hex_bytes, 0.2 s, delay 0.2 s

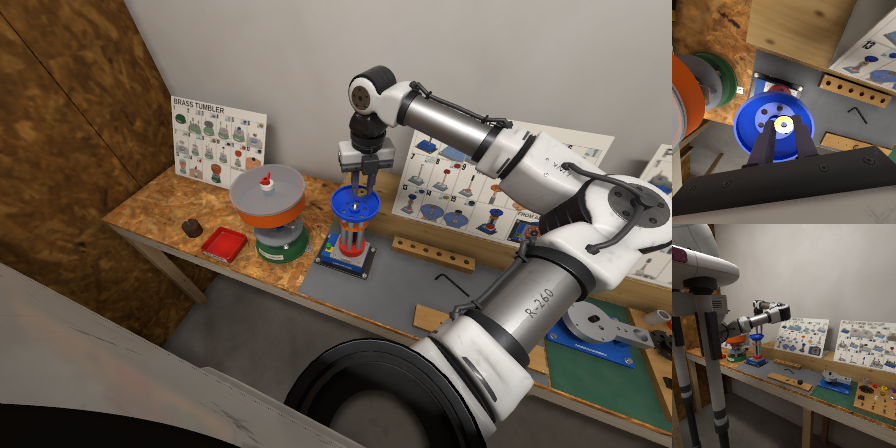R 64 398 444, 0 100 0, 99 0 16, 25. Base. Camera 661, 0 77 64, 100 0 0

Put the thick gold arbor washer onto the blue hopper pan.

800800800800800800D43800800800
